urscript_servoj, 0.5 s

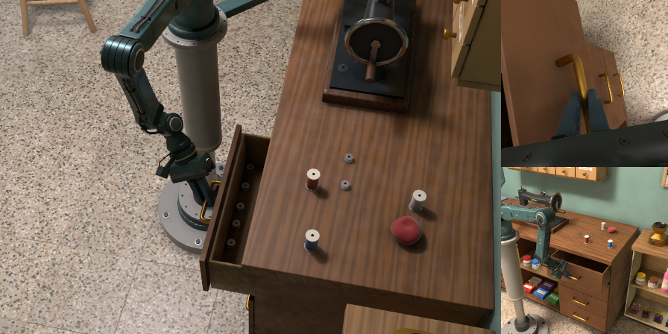R joints 52 74 126 -42 -37 -21, 349 -188 673, 64 5 -77, -59 -61 -53, 12. Camera 1182 -608 2087, -49 33 -81, 55 83 0
servoj([0.9015, 1.2994, 2.1978, -0.7284, -0.6489, -0.3664])
rq_move(227)

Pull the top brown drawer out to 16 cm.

servoj([1.0209, 1.2751, 2.2112, -0.6741, -0.5971, -0.4408])
rq_move(255)
